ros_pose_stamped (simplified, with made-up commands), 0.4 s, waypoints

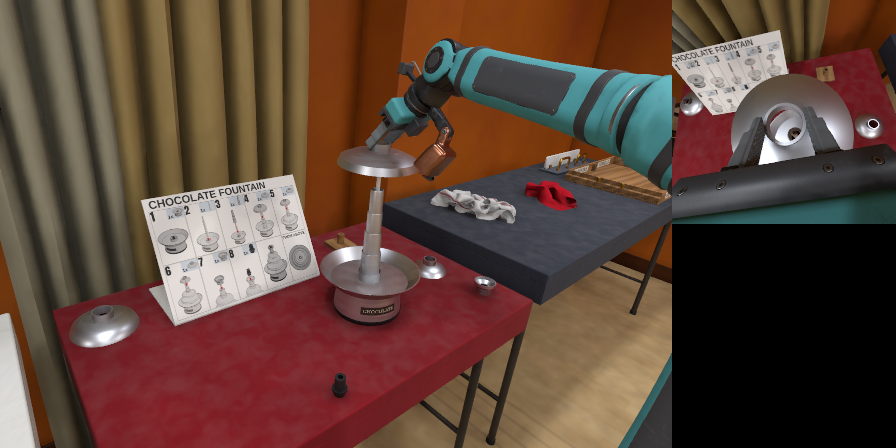R 699 5 433, 66 19 -73, 27 -96 0, 49. Camera -94 521 637, 81 -43 -40, -44 -89 5
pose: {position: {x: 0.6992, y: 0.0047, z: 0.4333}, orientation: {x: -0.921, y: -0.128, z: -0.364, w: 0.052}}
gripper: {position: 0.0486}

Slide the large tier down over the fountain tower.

pose: {position: {x: 0.6978, y: -0.0003, z: 0.2727}, orientation: {x: -0.922, y: -0.120, z: -0.364, w: 0.049}}
gripper: {position: 0.0386}
